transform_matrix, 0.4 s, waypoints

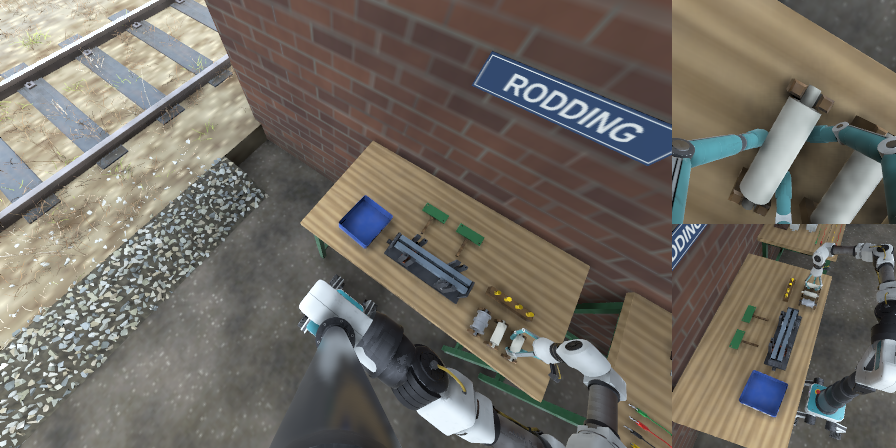R 373 -662 31, -3 0 -100, 2 100 0, 40, tips 0 -23 201, 25 14 199, -24 13 199. Base. Camera 20 20 1119, 29 23 -93, 61 -79 -1
matrix: -0.999 0.018 -0.033 0.373 0.018 1.000 0.000 -0.662 0.033 -0.001 -0.999 0.031; gripper: 0.040; thumb: 0.000 -0.023 0.201; index: 0.025 0.014 0.199; middle: -0.024 0.013 0.199
base: 0.000 0.000 0.000

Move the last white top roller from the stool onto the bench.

matrix: -0.999 0.018 -0.033 0.373 0.018 1.000 -0.001 -0.662 0.033 -0.001 -0.999 0.031; gripper: 0.042; thumb: 0.000 -0.025 0.201; index: 0.026 0.015 0.199; middle: -0.026 0.015 0.199
